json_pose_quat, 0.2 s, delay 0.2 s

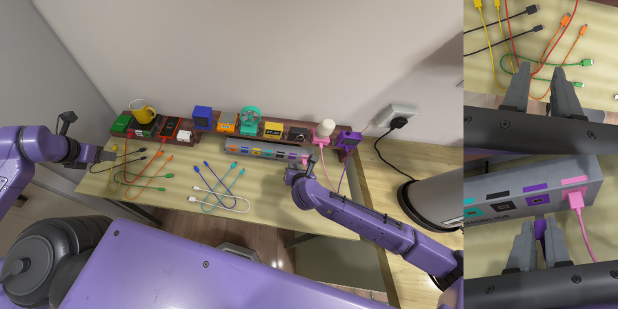R 508 -125 60, 77 9 -63, 12 -99 0, 16. L 297 495 197, 44 5 -90, 12 -99 0, 28. Base. Head 16 57. Camera 117 19 679, 52 15 -84, 28 -96 0
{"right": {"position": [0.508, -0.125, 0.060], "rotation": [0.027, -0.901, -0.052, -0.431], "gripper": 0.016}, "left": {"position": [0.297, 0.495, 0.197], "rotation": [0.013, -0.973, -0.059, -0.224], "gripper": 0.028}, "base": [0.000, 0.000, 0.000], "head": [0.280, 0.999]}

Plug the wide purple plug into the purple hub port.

{"right": {"position": [0.521, -0.124, 0.059], "rotation": [0.028, -0.901, -0.053, -0.431], "gripper": 0.001}}
